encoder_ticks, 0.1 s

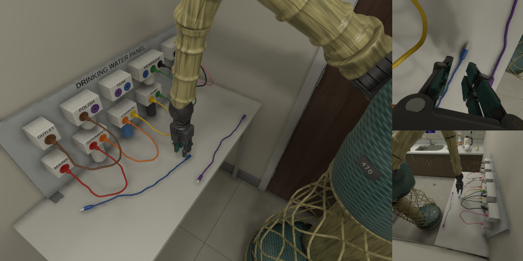R joints 124 8 -15 118 34 -9 89, 580 -394 90, -3 -4 -100, -68 73 -1, 29. Torso joints 782. Base. Camera 683 231 867, -17 -67 -72, -98 20 4
3462,2136,1883,3388,2435,1944,3059,29,782,0,0,2048

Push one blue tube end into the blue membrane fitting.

3440,2154,1894,3389,2455,1971,3072,29,782,0,0,2048
